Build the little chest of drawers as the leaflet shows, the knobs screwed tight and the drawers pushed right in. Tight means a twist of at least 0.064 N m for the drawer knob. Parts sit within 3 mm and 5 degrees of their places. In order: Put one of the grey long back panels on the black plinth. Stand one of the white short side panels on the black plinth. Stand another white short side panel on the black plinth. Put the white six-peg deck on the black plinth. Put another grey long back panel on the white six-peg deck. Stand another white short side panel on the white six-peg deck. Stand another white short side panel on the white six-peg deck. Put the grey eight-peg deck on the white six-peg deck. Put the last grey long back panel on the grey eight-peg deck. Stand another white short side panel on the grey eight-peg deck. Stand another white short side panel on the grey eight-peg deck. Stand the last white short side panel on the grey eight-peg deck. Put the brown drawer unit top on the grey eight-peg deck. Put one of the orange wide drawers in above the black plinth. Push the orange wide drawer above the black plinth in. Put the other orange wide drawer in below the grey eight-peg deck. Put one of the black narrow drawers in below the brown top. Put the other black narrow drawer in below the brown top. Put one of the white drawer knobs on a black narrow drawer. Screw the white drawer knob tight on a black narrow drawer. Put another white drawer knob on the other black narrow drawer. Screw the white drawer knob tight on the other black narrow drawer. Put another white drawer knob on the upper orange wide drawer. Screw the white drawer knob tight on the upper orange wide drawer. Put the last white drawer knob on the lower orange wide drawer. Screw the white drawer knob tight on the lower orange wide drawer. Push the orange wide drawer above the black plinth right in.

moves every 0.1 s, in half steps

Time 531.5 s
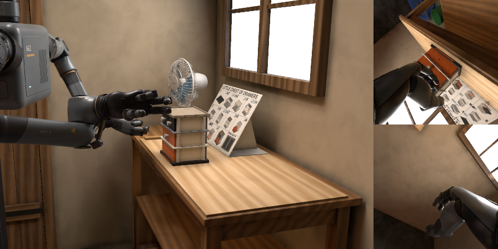C512 R481534477552488416583485554050t517514624i527580625m506580625r487540567e374529442 L452588677575503566436476573032t517477624i526428624m506429625r487459566e358508694

L488482553490462500500
L497480551490462500500
L504480548488464499500
L508480547486464499500
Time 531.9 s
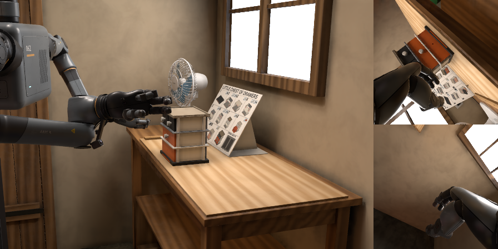C512 R481534477552488416583485554050t517514624i527580625m506580625r487540567e374529442 L450584688554509584419481555032t517477624i526428624m506429625r487459566e357506694

L511480545486464499500
L513480544484464500500
L517478543482466500500
L521478544482468500500
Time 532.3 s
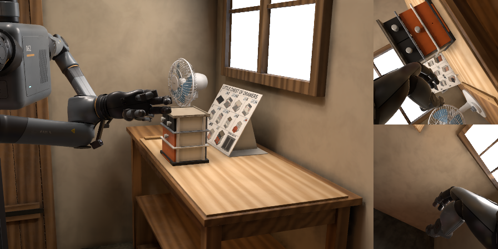C512 R481534477552488416583485554050t517514624i527580625m506580625r487540567e374529442 L452580700528522594406487531032t517477624i526428624m506429625r487459566e358505694

L523478544482468500500
L524478542480468500500
L524478542478470499500
L523478544476472499500e516482503
